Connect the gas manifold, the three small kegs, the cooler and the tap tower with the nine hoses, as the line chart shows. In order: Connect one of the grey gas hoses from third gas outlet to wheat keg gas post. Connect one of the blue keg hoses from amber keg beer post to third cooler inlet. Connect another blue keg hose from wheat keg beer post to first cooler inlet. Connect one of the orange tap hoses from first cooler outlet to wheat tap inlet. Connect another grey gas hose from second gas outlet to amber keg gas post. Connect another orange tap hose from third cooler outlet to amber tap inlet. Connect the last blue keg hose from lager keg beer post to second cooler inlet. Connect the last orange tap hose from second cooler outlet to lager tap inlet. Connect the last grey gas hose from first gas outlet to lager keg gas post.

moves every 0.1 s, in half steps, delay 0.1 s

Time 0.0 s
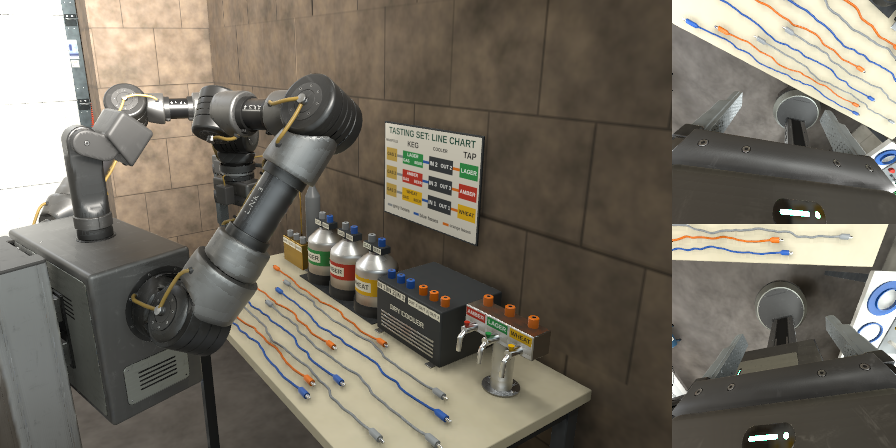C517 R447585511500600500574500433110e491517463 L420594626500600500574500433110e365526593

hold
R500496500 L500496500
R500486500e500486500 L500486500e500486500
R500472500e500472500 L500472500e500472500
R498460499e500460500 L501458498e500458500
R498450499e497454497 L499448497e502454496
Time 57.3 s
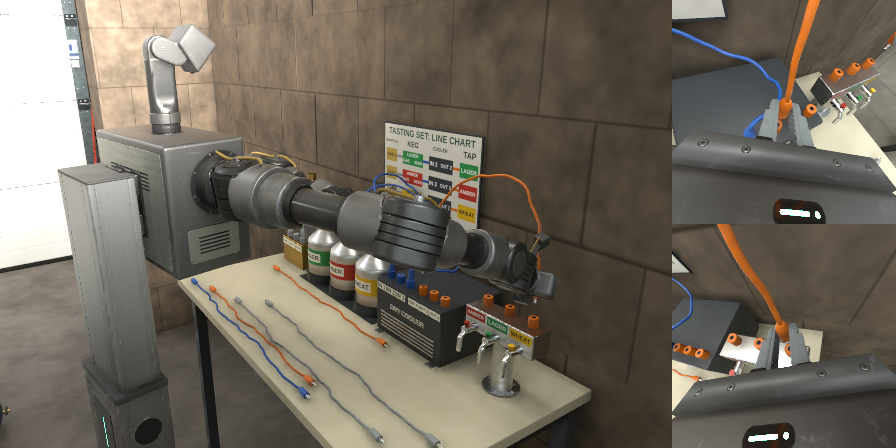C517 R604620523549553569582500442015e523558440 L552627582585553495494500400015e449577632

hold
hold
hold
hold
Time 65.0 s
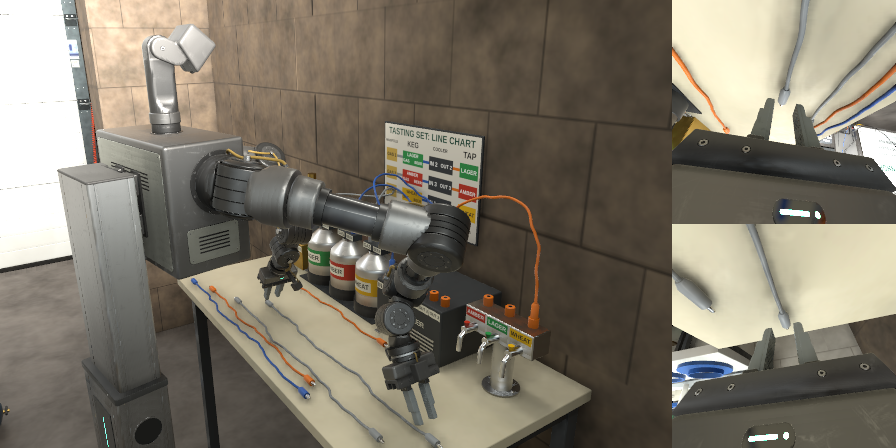C517 R541679489527587458584500554027e542574482 L440679645473587542416499446027e441572649

R513540479500498500500 L485538520
R510532487500498500500 L489532517
R506522490 L493524512
R504512495 L495514507
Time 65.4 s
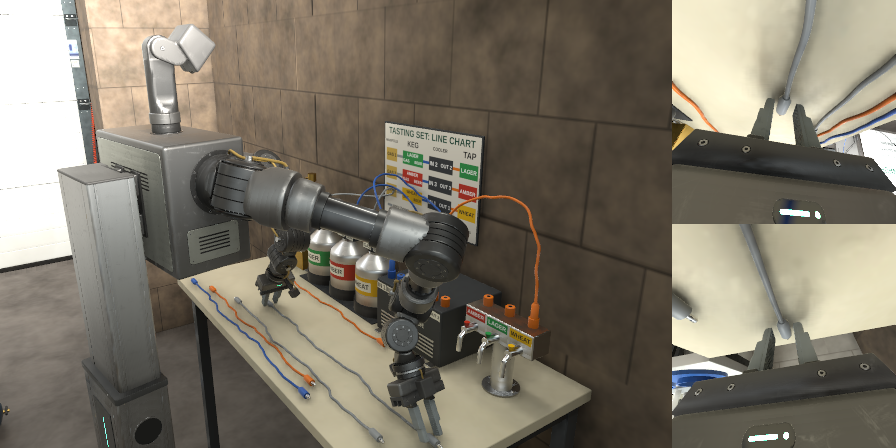C517 R543686485528586458583500556027e541578480 L438686648473587542416499446027e439578651

hold
hold
R500498500500500500473 L500500500500500500473
hold
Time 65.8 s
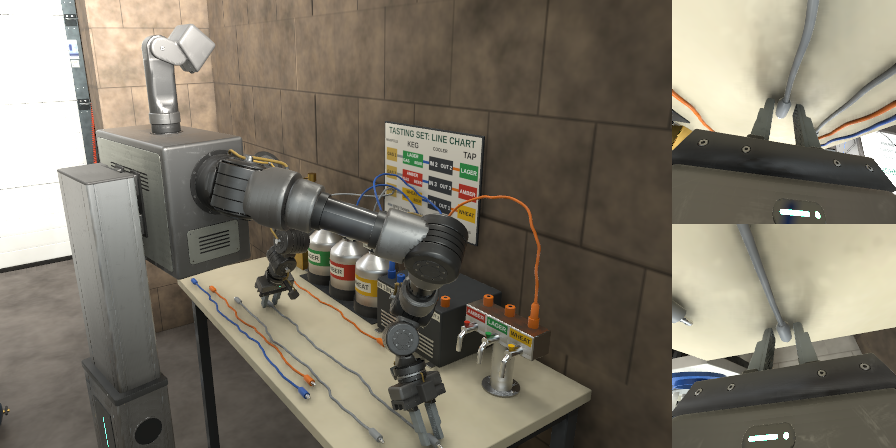C517 R544687485528586458583500556027e540579479 L438687649473587542416500446027e438579651

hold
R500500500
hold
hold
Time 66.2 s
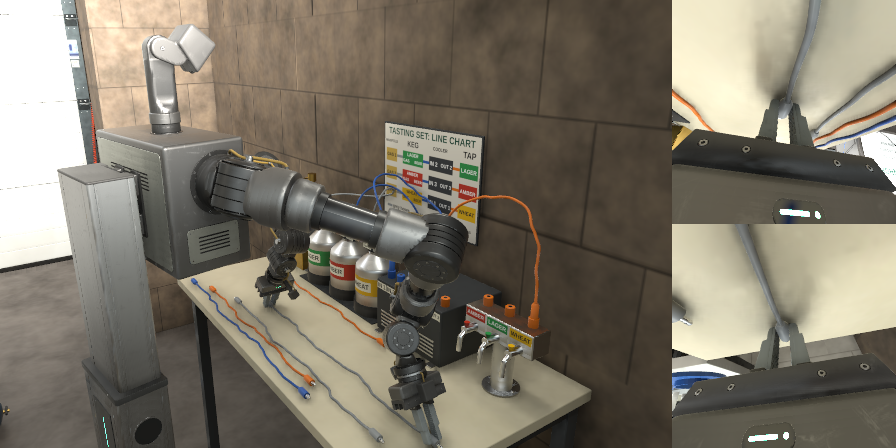C517 R544687485528586458583500556015e540579479 L438687649473587542416500446015e438579651

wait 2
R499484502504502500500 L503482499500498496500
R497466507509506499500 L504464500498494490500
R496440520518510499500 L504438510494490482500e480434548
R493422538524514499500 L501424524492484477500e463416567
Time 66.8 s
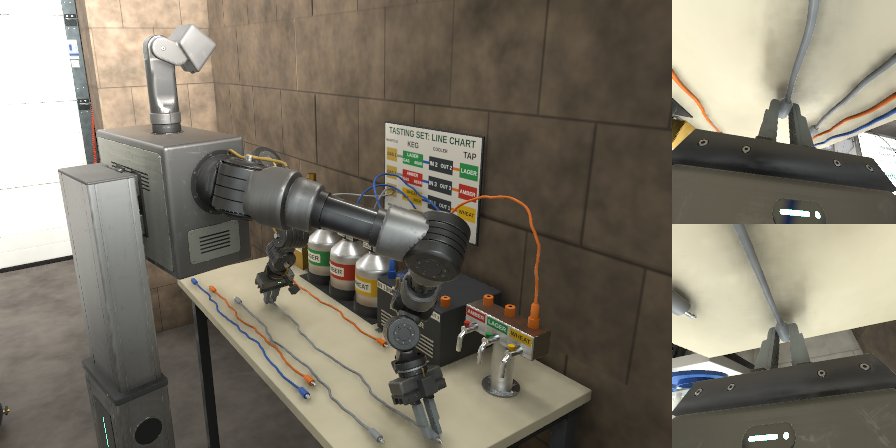C517 R544683486527588461584498554015e540576477 L438683649475588540417503444015e437576653

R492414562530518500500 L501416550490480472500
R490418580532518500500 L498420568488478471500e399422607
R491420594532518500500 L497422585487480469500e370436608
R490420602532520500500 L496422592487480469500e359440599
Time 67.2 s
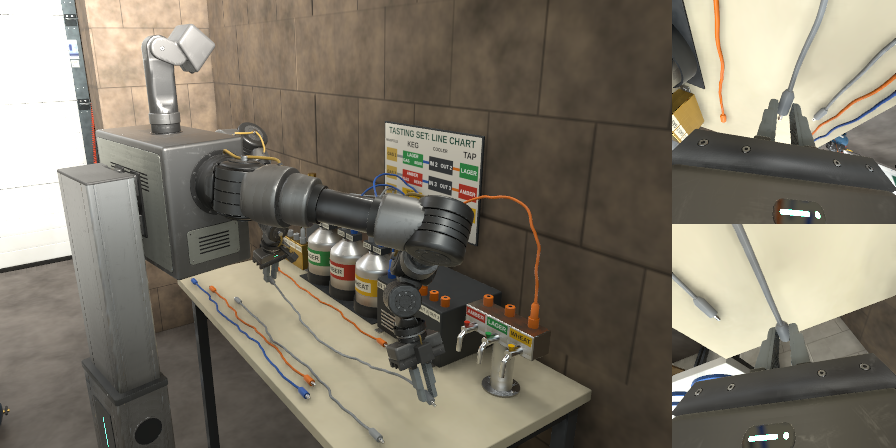C517 R542667498524594477590487542015e539566468 L439667659488594532427513433018e426560669

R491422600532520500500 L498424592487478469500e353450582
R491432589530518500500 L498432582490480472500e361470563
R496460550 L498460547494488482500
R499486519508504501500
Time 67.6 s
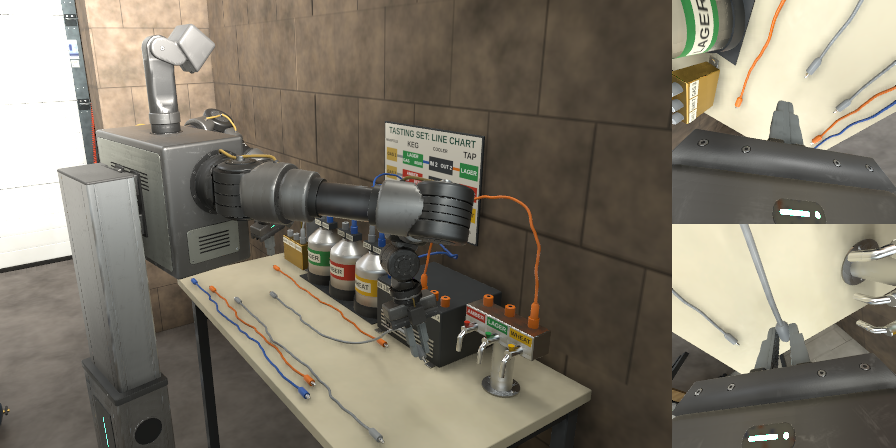C517 R540652517523597494594480527015e540559469 L438653676504597524440521423000e397550686

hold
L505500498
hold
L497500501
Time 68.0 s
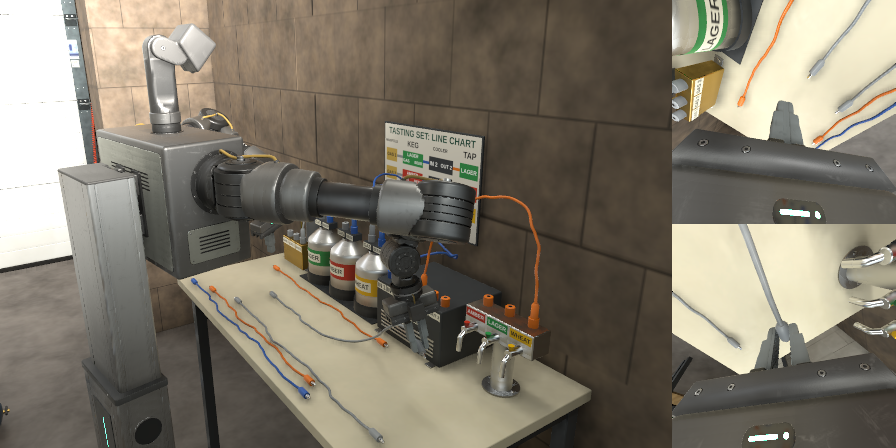C517 R541652517522598496595480526015e540558469 L439652676504597524441522422000e393550687

hold
L499504497501502503527
L504510491502504505500
L507522479505510513500
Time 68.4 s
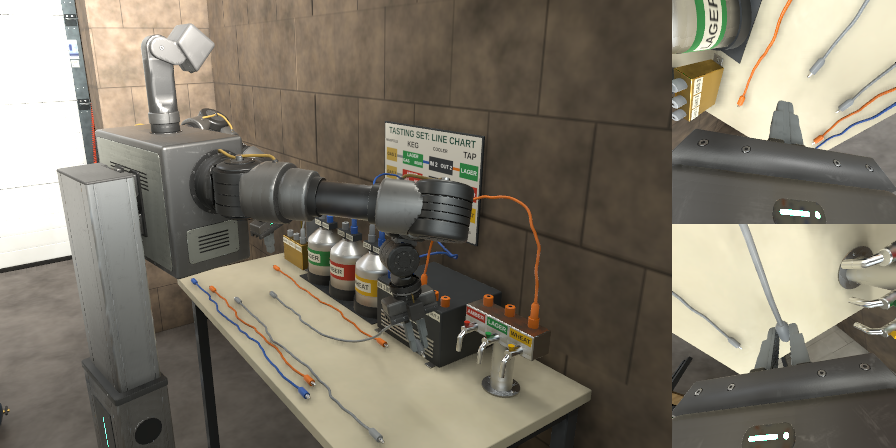C517 R540652518522597495594480526015e540558469 L438652676504597524440521423000e394550687

L509534469509514521500
L510544461510520528500
L511548457511522531500
L511550457511522531500
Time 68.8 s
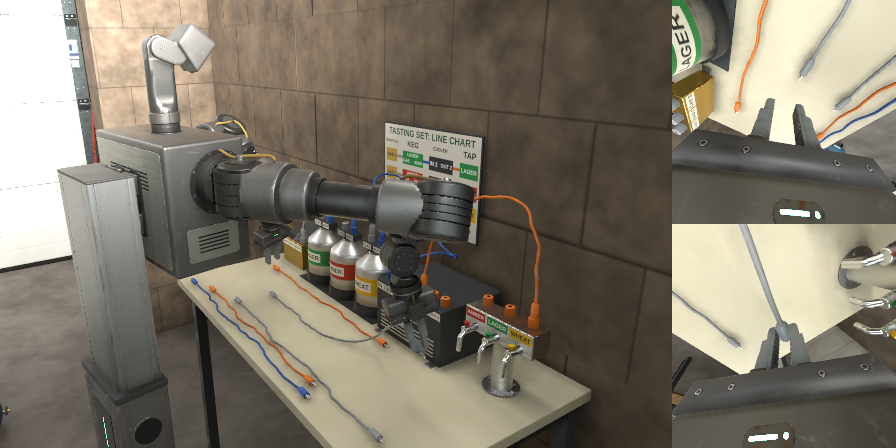C517 R540652518522597495594480526015e540558469 L440661669490595530428514432027e412557679

L510550456511522531500
L507552462510520528500
L506556470509518525500
L502554484508512518500
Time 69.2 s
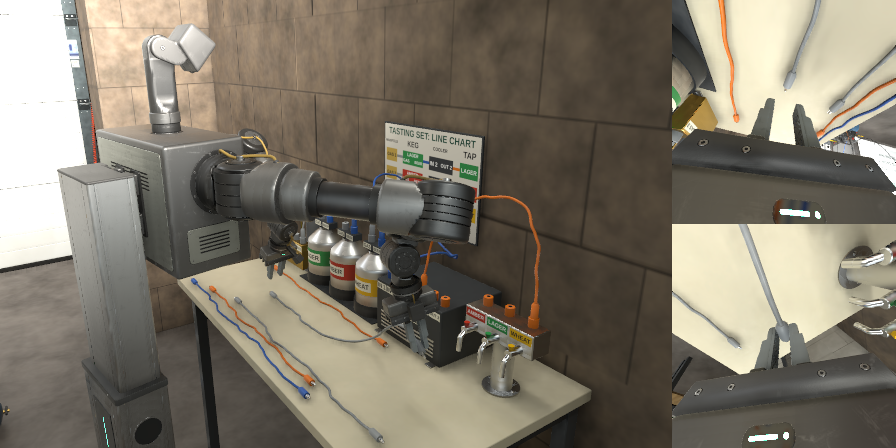C517 R540652517522597496594480526015e540558469 L442670662478590538418505443027e425565669

L500542494506508511500
L500526500504506506500
L500512500
hold
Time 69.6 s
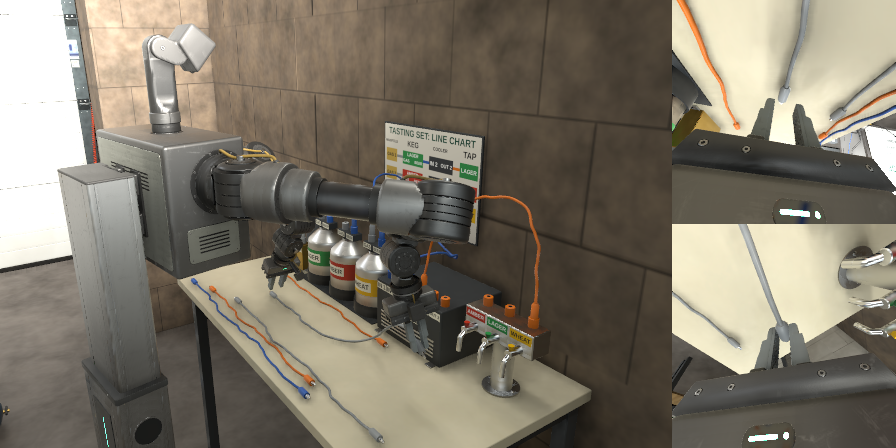C517 R540652518522597496594480526015e540558469 L442677661474587542415500447027e432574660

hold
L494518508e497504501
L489534517
L485542520
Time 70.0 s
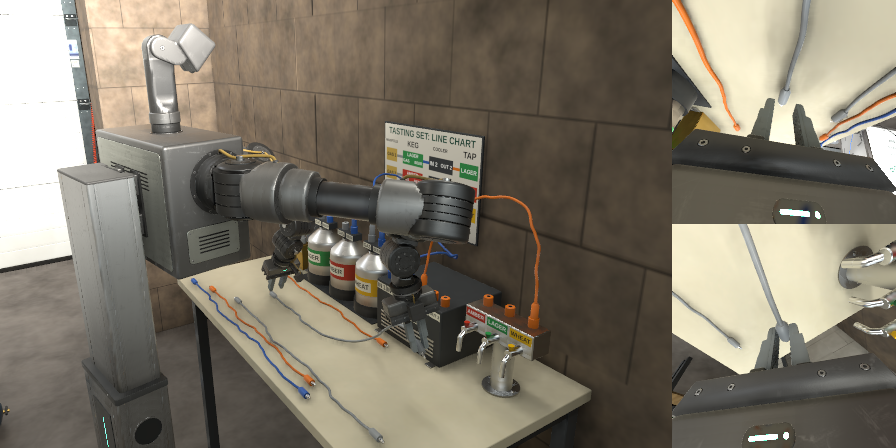C517 R540652517522597496595480526015e540558469 L442680662474587543415500447027e432574660

L487538521
L489530515
L494520510
L498510506
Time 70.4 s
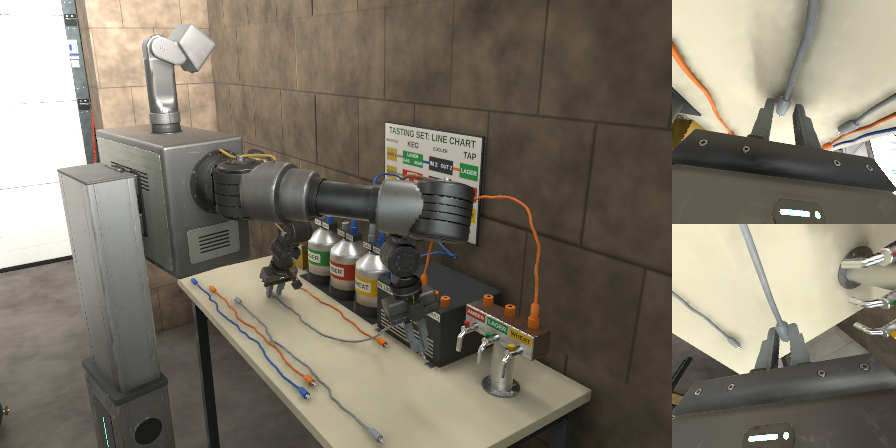C517 R540652518522597495594480526015e540558468 L439687665474587542415500447027e430579660

hold
L498500499
L498500499500500500473
hold
hold
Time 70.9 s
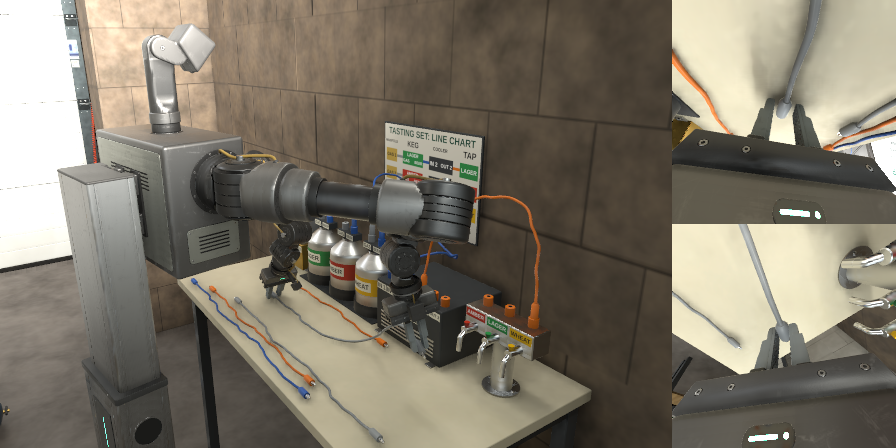C517 R540652517522597496595480526015e540558469 L439687665474587543415500447027e430580661

hold
hold
hold
R499484502503502499500 L501484498498498495500
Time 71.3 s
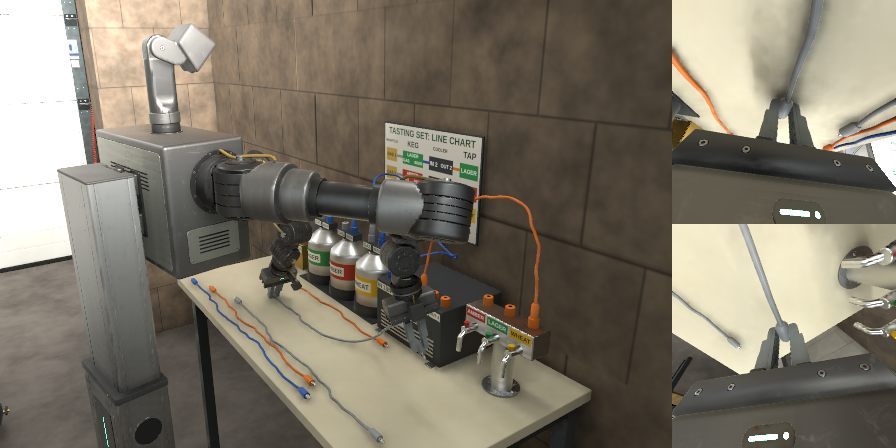C517 R540652517522597496594480526015e540558469 L439687665474587543415500447015e430580661

R498466506506504500500e498478484 L503466499497494492500
R495450513513508501500e493466480 L502438510494488484500
R492444525517510501500e492468477 L499422523492484477500e476458536
R490454539522512500500e493480486 L493414549491480470500e414412586
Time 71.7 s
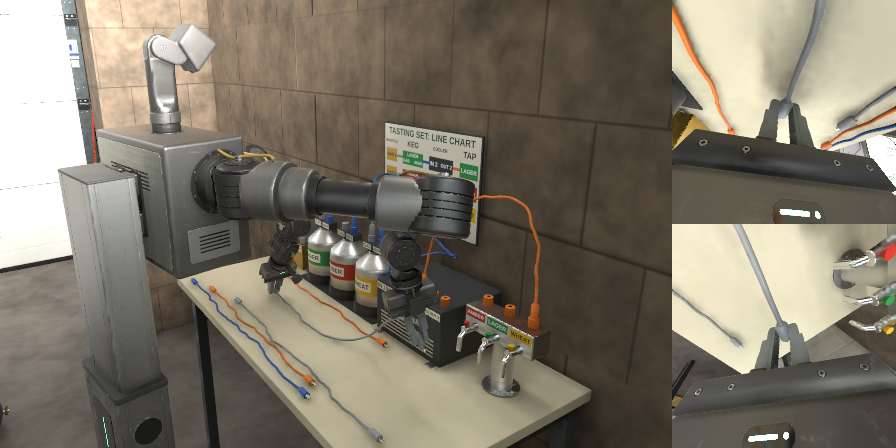C517 R540646519522598499595479523015e539555466 L440682665477589540417503444015e427575665

R491468553524514499500 L487416568487480469500e388410592
R492482562524514499500 L483418582484478465500e364420586
R491488563524514499500 L484424584485478468500e351448577
R491490563524514499500 L484422586488478467500e346460562
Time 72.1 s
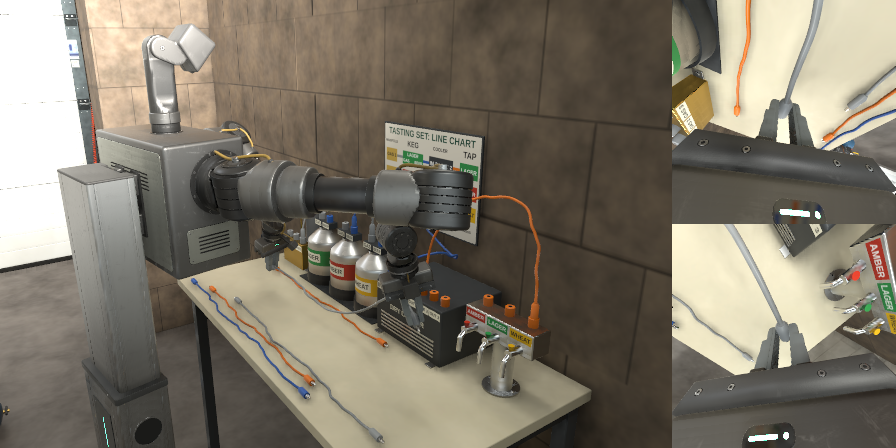C517 R539639528523597512597476510015e539552465 L438665677491595531427515433015e407558681

R490488561526514500500 L484422584490478468500
R492488562526514500500 L484420586490478468500
R492488562524514499500 L486422585487478469500
R495480569523514501500 L492422586487478469500
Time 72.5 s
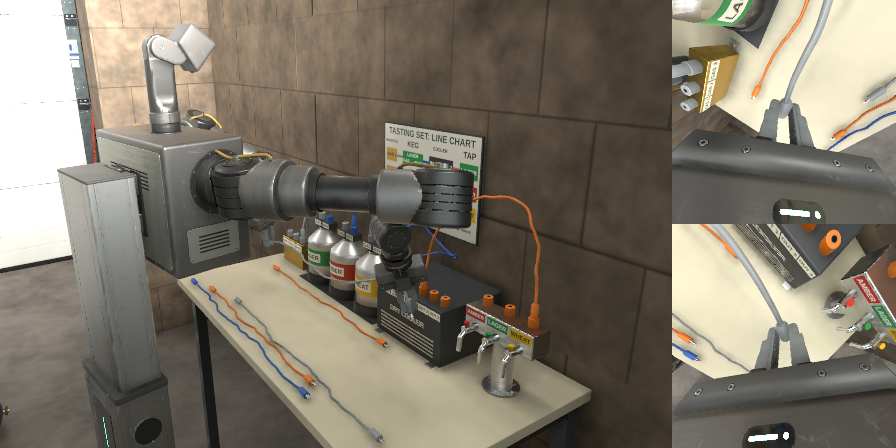C517 R537637540525594525597475497015e540552469 L434649694508597523443523421015e379550691

R496470578523512501500 L499424586487478469500
R500456589523514503500 L508426586488478471500
R503444597521514502500 L516430582487478473500
R505434602521514502500 L522430583487478473500e477484497
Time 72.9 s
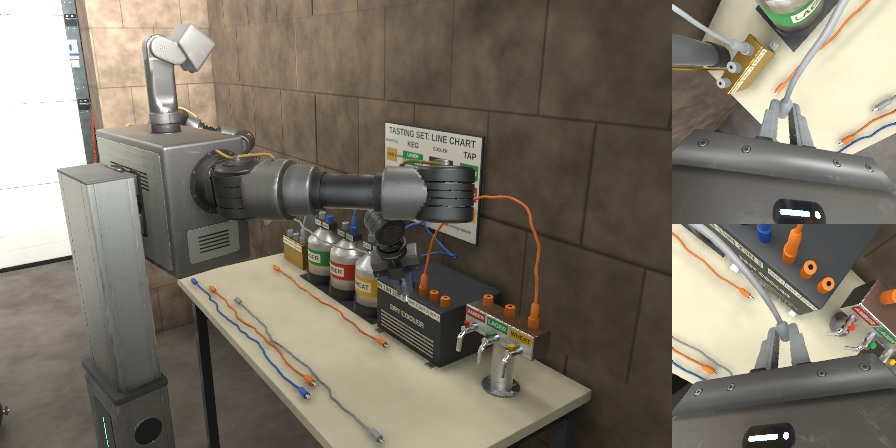C517 R536632555527589537596478484015e543552477 L434634711525595517461526412015e360546692

R506432604521514502500 L526430582487478473500
R504432606520514504500 L526430582487478473500
R504434604520514504500 L524432582487478473500
R504432604520514504500 L524430584487478473500
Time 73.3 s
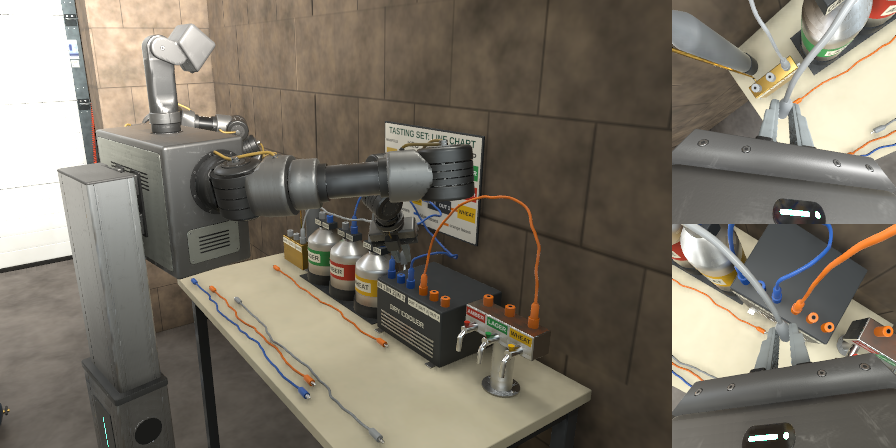C517 R537619576529584546594483472015e545545492 L439620727540591513479523405015e357544692

R503434603520514504500 L523434579488478476500
R495442606518514503500 L524448566490478478500
R486456607516512502500 L522472550491480481500
R471476607514510504500e483482603 L518504529492484484500
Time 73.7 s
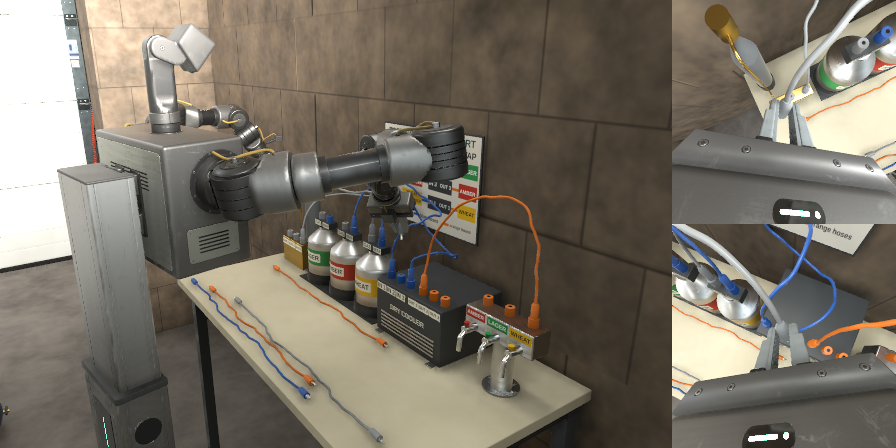C517 R537606597532578554591490461015e544539507 L443608743553584512497517401015e361543692

R459490609509508504500e476486609 L515528511492486488500
R450498609507508503500e469494617 L513540499493488491500
R449500611507508503500e462502616 L515544495493488491500
R449502611507508503500e456504612 L515546495493490491500
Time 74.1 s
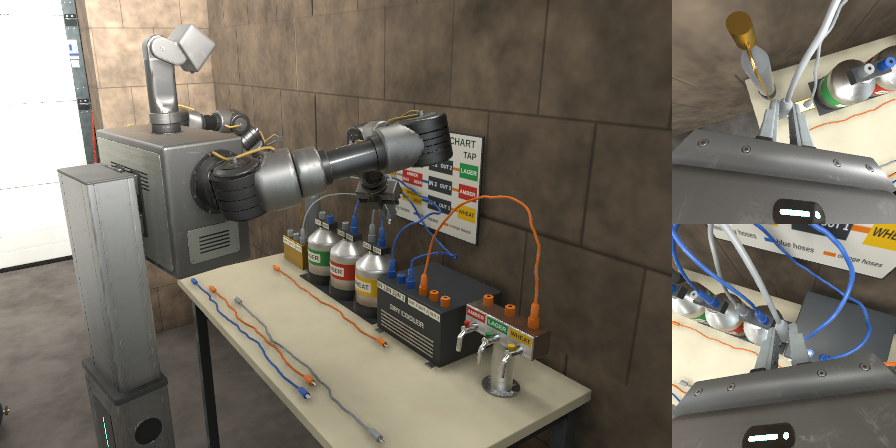C517 R530603618533575557589495455015e540537529 L447611746559580513508511401015e362548692

R450504609507506503500e452508606 L516546494493490491500
R448502608507506503500e447512601 L516546494493488491500
R448500608509506504500e443514595 L513546495495488491500
R448502608509508504500e435514594 L513546495495488491500
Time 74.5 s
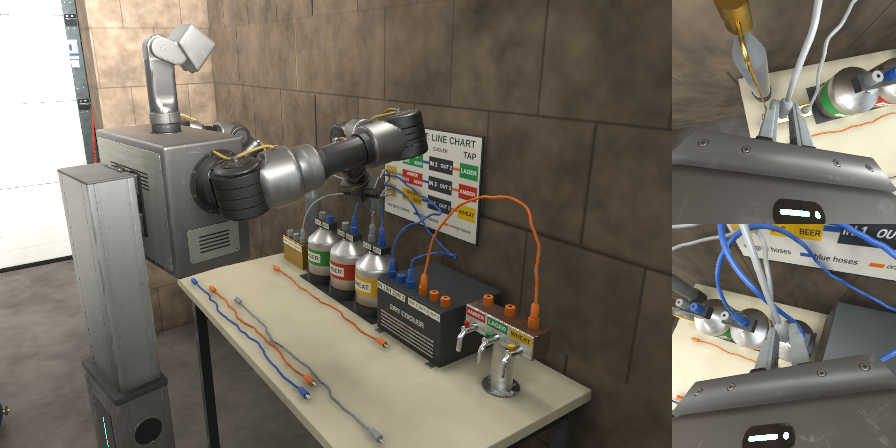C517 R519604643534573559586500450015e527539555 L450622745563577515517504402015e362556692

R450502609507508503500e428514589 L515544495493490491500
R453502608507508503500e423516585 L515546495493490491500
R454504604508506501500e422520578 L513546495494490489500
R457512588510506496500e427526565 L512544492499490487500
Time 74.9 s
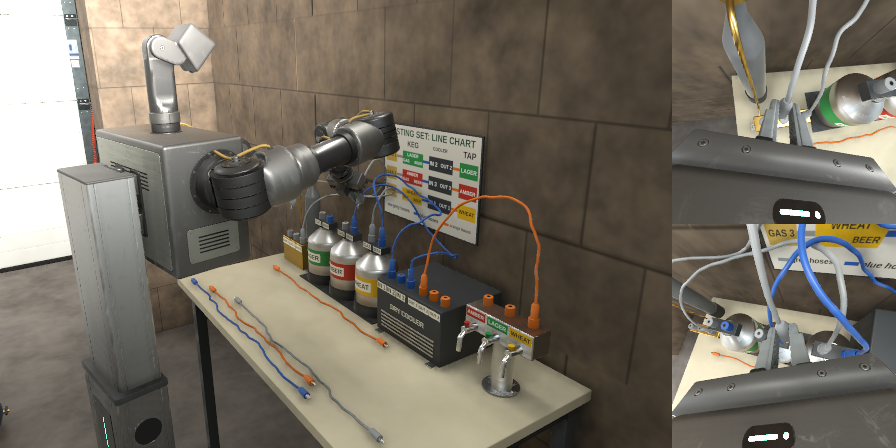C517 R510604662535572560584504445015e516541569 L453630745566574516524499403015e362562692

R463518567515504489500e442526552 L509542489504492480500
R472526540518504482500e464542528 L504540484509494473500
R481530520521502476500e484552517 L499536482512494470500
R487528505517502479500e496552509 L501526483513496475500
